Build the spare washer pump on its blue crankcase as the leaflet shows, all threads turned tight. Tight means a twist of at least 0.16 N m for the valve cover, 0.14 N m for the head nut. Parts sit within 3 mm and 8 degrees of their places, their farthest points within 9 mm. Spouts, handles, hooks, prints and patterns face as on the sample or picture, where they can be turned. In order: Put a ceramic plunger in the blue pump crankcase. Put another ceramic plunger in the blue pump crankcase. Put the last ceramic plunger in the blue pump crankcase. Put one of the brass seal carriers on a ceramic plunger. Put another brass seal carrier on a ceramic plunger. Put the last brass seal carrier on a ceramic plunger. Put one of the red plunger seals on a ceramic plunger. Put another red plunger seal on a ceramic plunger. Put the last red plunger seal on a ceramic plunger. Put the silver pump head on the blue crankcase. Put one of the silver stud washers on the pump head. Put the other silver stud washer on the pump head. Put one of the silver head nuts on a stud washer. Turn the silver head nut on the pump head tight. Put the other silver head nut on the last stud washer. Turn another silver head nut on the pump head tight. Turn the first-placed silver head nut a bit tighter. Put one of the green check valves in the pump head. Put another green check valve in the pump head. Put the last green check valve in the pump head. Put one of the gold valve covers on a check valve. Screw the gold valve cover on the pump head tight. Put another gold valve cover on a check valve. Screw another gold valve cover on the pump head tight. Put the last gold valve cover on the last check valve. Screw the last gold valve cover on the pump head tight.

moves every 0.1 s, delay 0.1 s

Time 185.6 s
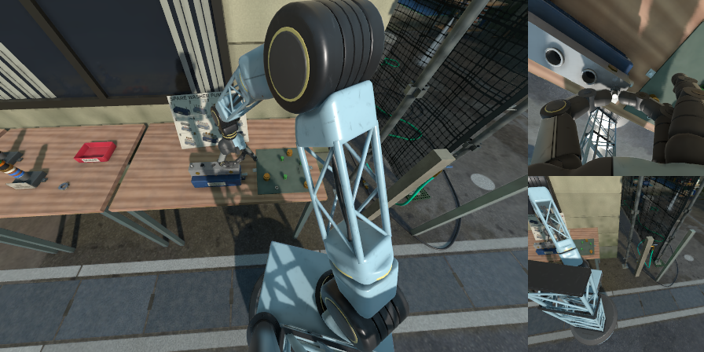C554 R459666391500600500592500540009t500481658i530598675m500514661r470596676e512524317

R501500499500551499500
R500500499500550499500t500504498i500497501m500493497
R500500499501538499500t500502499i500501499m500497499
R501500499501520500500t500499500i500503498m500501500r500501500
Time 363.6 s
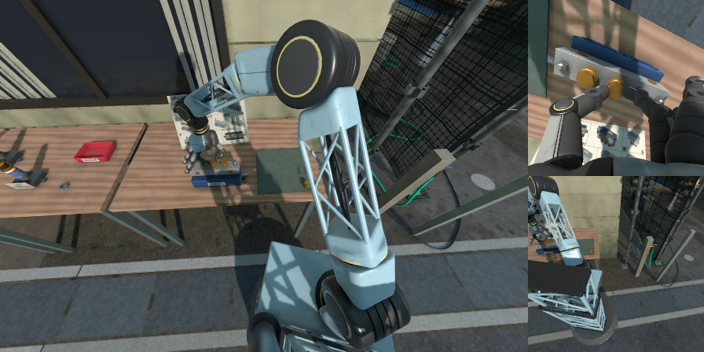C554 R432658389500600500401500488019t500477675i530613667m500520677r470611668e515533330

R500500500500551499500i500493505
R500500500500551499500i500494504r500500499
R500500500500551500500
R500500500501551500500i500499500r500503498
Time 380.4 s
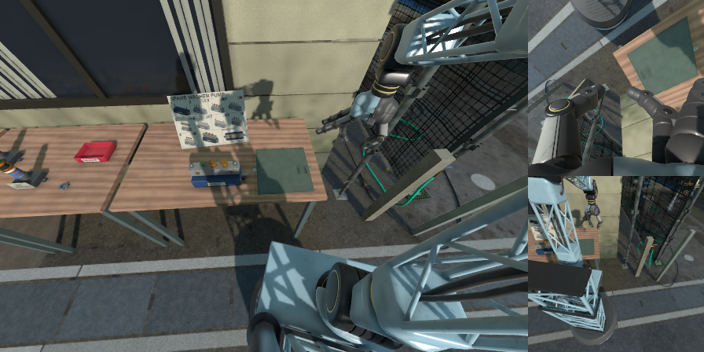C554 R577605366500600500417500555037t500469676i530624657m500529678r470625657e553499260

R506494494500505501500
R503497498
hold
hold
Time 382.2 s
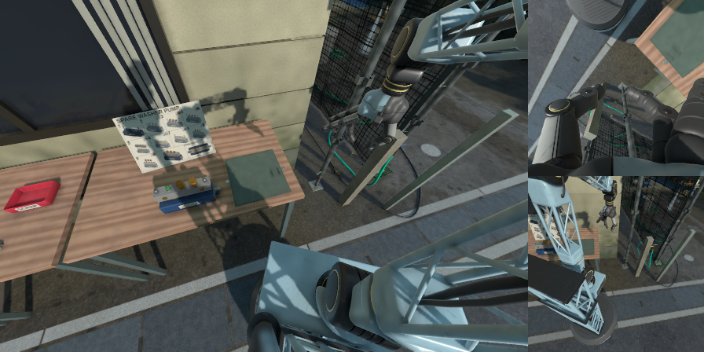C554 R579604365500600500418500558037t500469676i530624657m500529678r470625657e553499258

B500500425
B500500421
B500500418
B500500416
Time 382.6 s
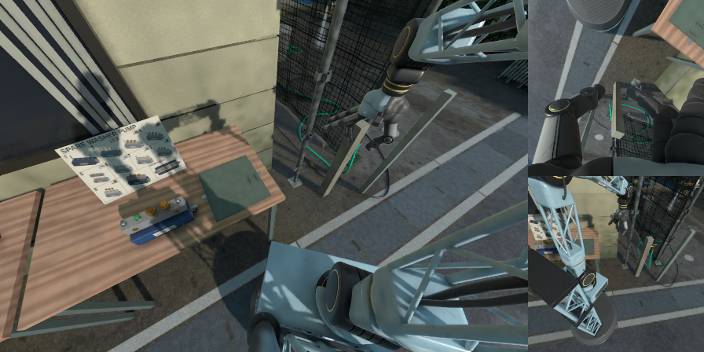C554 R579604365500600500418500558037t500469676i530624657m500529678r470625657e553499258

B500500415
B500500414
B500500414
B500500414
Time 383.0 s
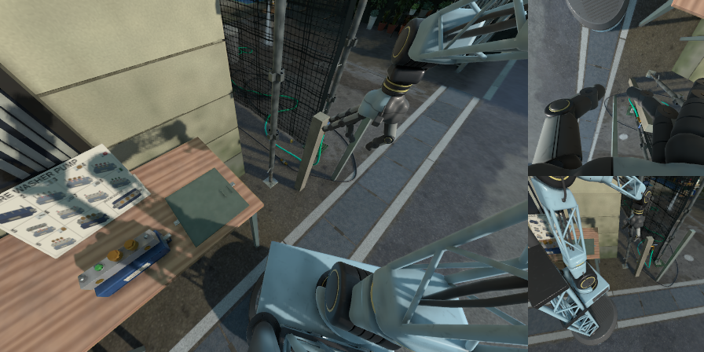C554 R579604365500600500418500558037t500469676i530624657m500529678r470625657e553499258

B500500415
B500500416
B500500418
B500500420
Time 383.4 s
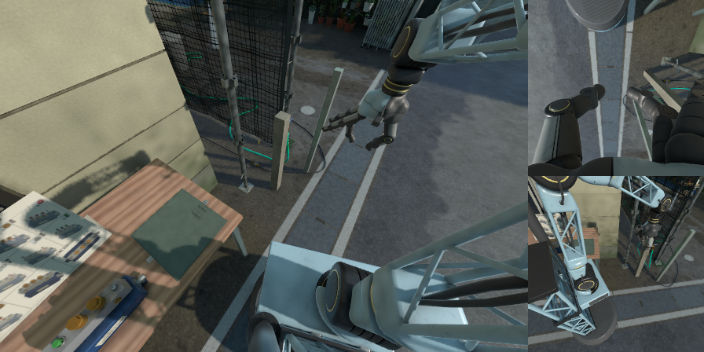C554 R579604365500600500418500558037t500469676i530624657m500529678r470625657e553499258

B500500424
B500500427
R500500500 B500500432
B500500436
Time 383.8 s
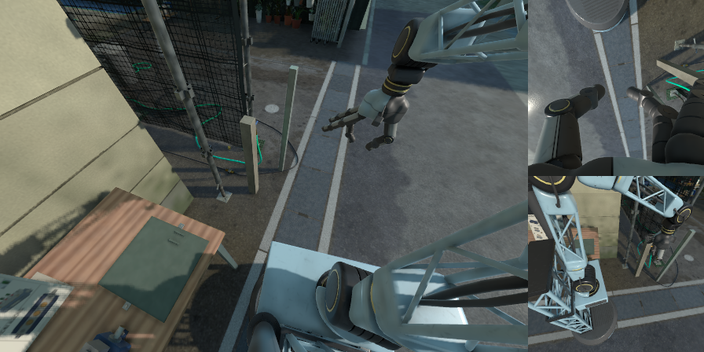C554 R579604365500600500418500558037t500469676i530624657m500529678r470625657e553499258

B500500441
B500500446
B500500452
R499500500 B501500459
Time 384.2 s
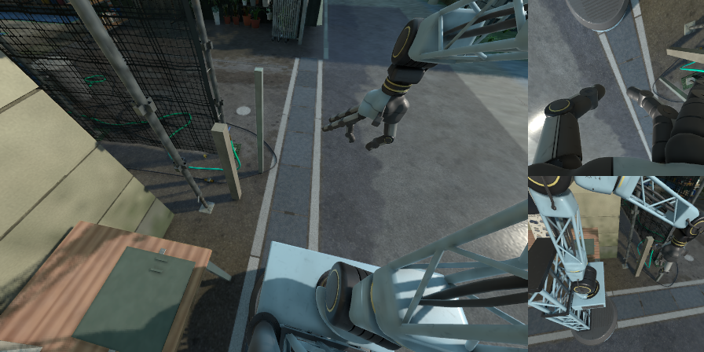C554 R579604365500600500418500558037t500469676i530624657m500529678r470625657e553499258

B501500465
B500500472
B499500478
B500500486
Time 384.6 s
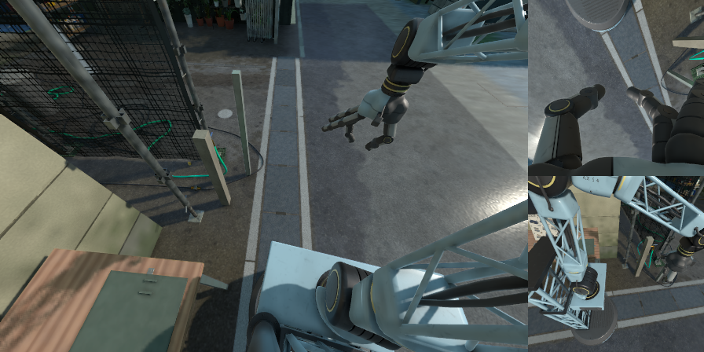C554 R578604365500600500418500558037t500469676i530624657m500529678r470625657e553499258

R499500501 B500500493
R499500501 B502500498
B507500500
B515500501
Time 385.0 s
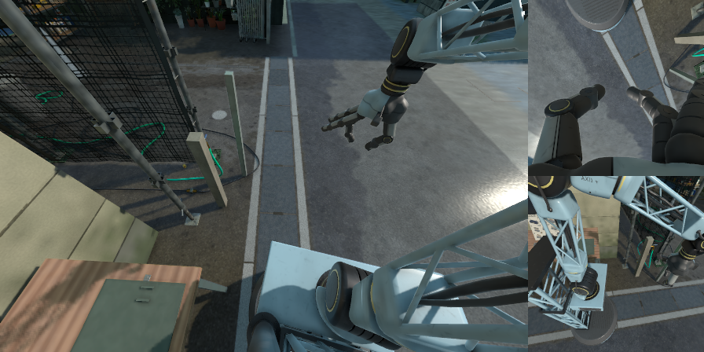C554 R578604365500600500418500558037t500469676i530624657m500529678r470625657e553499259

B522500501
B528500500
B535500500
B541500500
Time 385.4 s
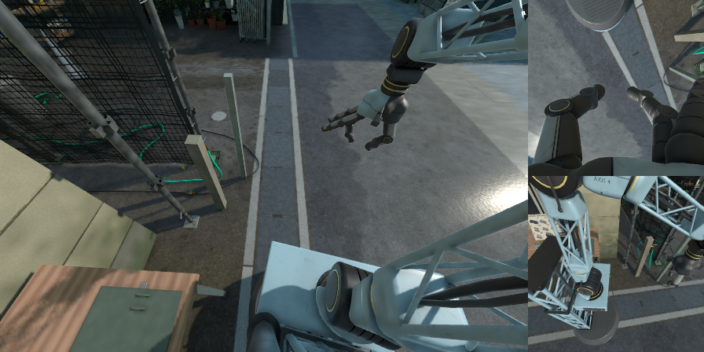C554 R578604365500600500418500558037t500469676i530624657m500529678r470625657e553499261

B548500500
B553500500
B558500500
B563500500
